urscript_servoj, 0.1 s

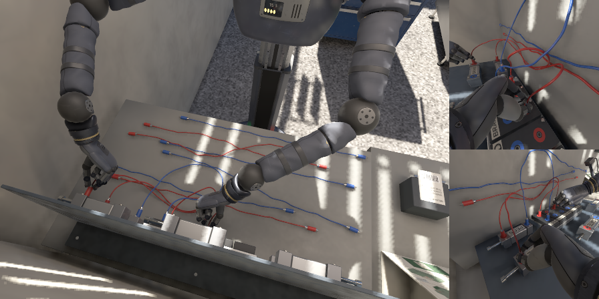R joints 64 64 -79 83 85 -41 -106, 628 -412 193, 75 -31 -58, -9 82 -56, 0, tips 18 37 124, 16 55 125, 7 45 63, -10 42 56, -22 42 51. L joints 54 6 -85 58 45 -21 -53, 636 -90 66, 75 0 -66, 13 98 15, 0, tips 19 -36 124, 17 -54 126, 7 -44 63, -10 -42 56, -22 -42 51. Torso joints 864. Base. Camera 780 11 848, -46 -13 -88, -24 97 -1
servoj([1.1205, 1.1107, -1.3762, 1.4508, 1.4767, -0.7103, -1.8561]) # right
rq_move(255) # right
set_thumb([0.018, 0.037, 0.124]) # right
set_index([0.016, 0.055, 0.125]) # right
set_middle([0.007, 0.045, 0.063]) # right
set_ring([-0.010, 0.042, 0.056]) # right
set_little([-0.022, 0.042, 0.051]) # right
servoj([0.9414, 0.1055, -1.4771, 1.0082, 0.7828, -0.3751, -0.9245]) # left
rq_move(255) # left
set_thumb([0.019, -0.036, 0.124]) # left
set_index([0.017, -0.054, 0.126]) # left
set_middle([0.007, -0.044, 0.063]) # left
set_ring([-0.010, -0.042, 0.056]) # left
set_little([-0.022, -0.042, 0.051]) # left
set_torso([0.864])
set_base([0.000, 0.000, 0.0000])

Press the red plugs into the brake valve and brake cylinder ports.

servoj([1.1399, 1.0770, -1.3590, 1.3905, 1.5380, -0.7556, -1.9459]) # right
set_thumb([0.015, 0.043, 0.121]) # right
set_index([0.017, 0.047, 0.123]) # right
set_middle([0.007, 0.045, 0.062]) # right
set_ring([-0.011, 0.042, 0.056]) # right
set_little([-0.021, 0.042, 0.051]) # right
servoj([1.0331, 0.0653, -1.6248, 0.8564, 1.2109, -0.2637, -1.2218]) # left
set_thumb([0.016, -0.045, 0.122]) # left
set_index([0.018, -0.044, 0.123]) # left
set_ring([-0.011, -0.042, 0.056]) # left
set_base([0.000, 0.000, -0.0008])
